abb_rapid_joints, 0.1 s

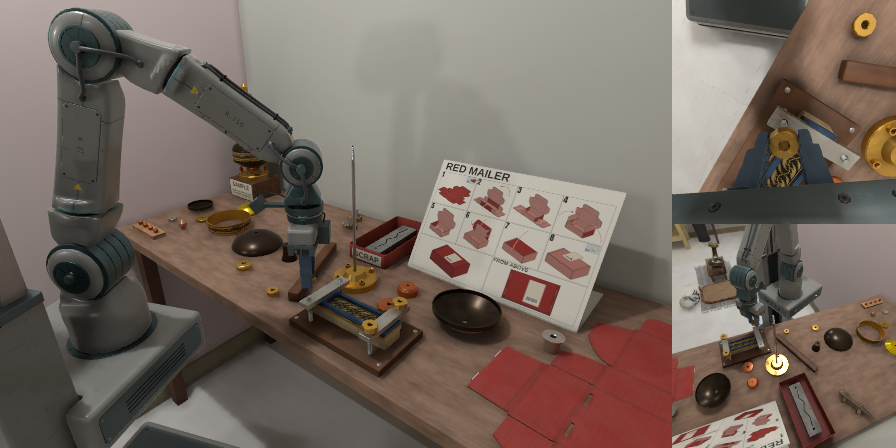R joints 78 11 7 119 -2 51 -172, 186 -378 117, -1 1 -100, 98 22 -1, 27. Torso joints 376. Base. Camera -451 -653 528, 87 29 -40, 31 -95 -3
MoveAbsJ [77.9,10.5,7.3,118.8,-2.2,51.3,-172.1], vmax, fine, tool0;
g_MoveTo 26.5;
Set_torso [375.6];
Set_base [0.0,0.0,0.0];

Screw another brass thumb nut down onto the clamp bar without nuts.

MoveAbsJ [77.7,12.3,7.1,120.6,-2.6,47.8,-171.7], vmax, fine, tool0;
g_MoveTo 0.0;
Set_base [0.0,-0.1,0.0];
